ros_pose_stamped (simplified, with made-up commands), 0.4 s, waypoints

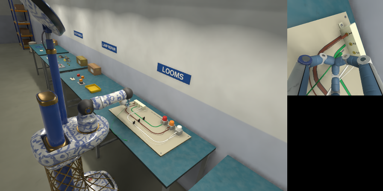R 633 291 62, 73 7 -68, 42 -83 36, 1, tips 0 -9 133, 5 4 130, -8 6 133. Base. Camera -325 -1015 1022, 59 66 -46, 77 -64 6
pose: {position: {x: 0.6327, y: 0.2911, z: 0.0615}, orientation: {x: 0.875, y: 0.276, z: 0.389, w: 0.085}}
gripper: {position: 0.0007}
thumb: {thumb_x: 0.0000, thumb_y: -0.0088, thumb_z: 0.1328}
index: {index_x: 0.0052, index_y: 0.0035, index_z: 0.1305}
middle: {middle_x: -0.0081, middle_y: 0.0058, middle_z: 0.1328}
base: {forward: 0.0000, left: 0.0000, turn_left: 0.000}

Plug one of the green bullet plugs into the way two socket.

pose: {position: {x: 0.6709, y: 0.2793, z: 0.0443}, orientation: {x: 0.877, y: 0.248, z: 0.399, w: 0.103}}
gripper: {position: 0.0000}
thumb: {thumb_x: 0.0000, thumb_y: -0.0014, thumb_z: 0.1273}
index: {index_x: -0.0022, index_y: -0.0009, index_z: 0.1250}
middle: {middle_x: 0.0028, middle_y: -0.0011, middle_z: 0.1237}
base: {forward: 0.0001, left: -0.0001, turn_left: 0.000}
